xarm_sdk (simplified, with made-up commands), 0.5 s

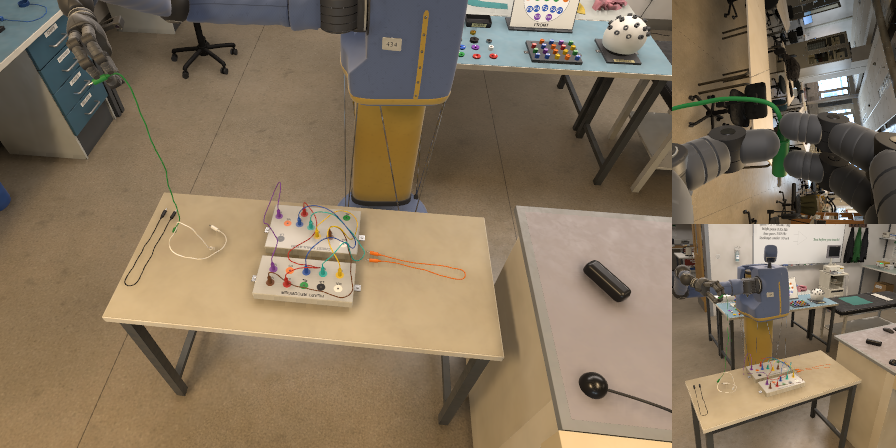R 733 -742 721, 85 48 -21, 31 -14 94, 1, tips 0 -15 160, 15 6 162, -15 11 160. Base. Camera 1591 -226 1249, -64 -1 -77, -1 100 0
arm.set_servo_cartesian([733.2, -741.9, 720.6, 102.5, -15.8, 116.1])
arm.set_gripper_position(5)
arm.move_thumb(0.0, -14.8, 159.6)
arm.move_index(15.2, 6.1, 161.5)
arm.move_middle(-15.2, 10.9, 160.3)
base.move(0.0, 0.0, 0.0)

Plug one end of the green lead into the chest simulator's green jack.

arm.set_servo_cartesian([732.7, -740.1, 720.7, 102.5, -15.8, 116.2])
arm.set_gripper_position(0)
arm.move_thumb(0.0, 4.2, 146.6)
arm.move_index(15.2, -10.9, 150.5)
arm.move_middle(-15.2, -4.1, 151.3)
